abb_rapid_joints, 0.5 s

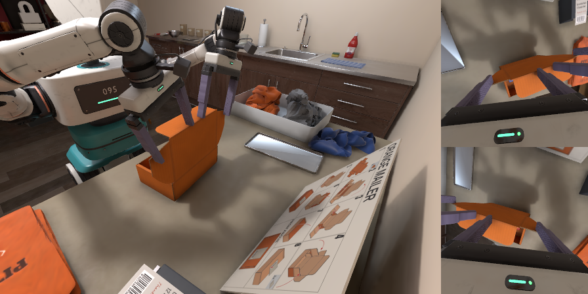R joints 118 11 -94 55 -54 96 -145, 522 -15 219, -4 29 -96, 22 -93 -29, 125. L joints 122 40 -95 80 -57 95 -131, 493 170 218, 4 -29 -95, 6 -95 30, 126. Torso joints 207. Base. Camera 891 -269 495, -53 63 -57, 75 66 2
T_ROB_R: MoveAbsJ [117.8,11.5,-94.2,55.3,-54.3,95.6,-144.5], vmax, fine, tool0;
T_ROB_R: g_MoveTo 124.6;
T_ROB_L: MoveAbsJ [121.7,39.9,-95.2,80.4,-57.2,95.0,-130.6], vmax, fine, tool0;
T_ROB_L: g_MoveTo 126.0;
Set_torso [206.8];
Set_base [0.0,0.0,0.0];

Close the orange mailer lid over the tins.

T_ROB_R: MoveAbsJ [115.7,20.8,-93.2,68.6,-49.7,86.0,-123.5], vmax, fine, tool0;
T_ROB_R: g_MoveTo 110.7;
T_ROB_L: MoveAbsJ [121.6,48.0,-96.4,90.2,-52.9,85.3,-111.6], vmax, fine, tool0;
T_ROB_L: g_MoveTo 110.0;
Set_torso [205.8];
Set_base [0.1,0.0,0.0];
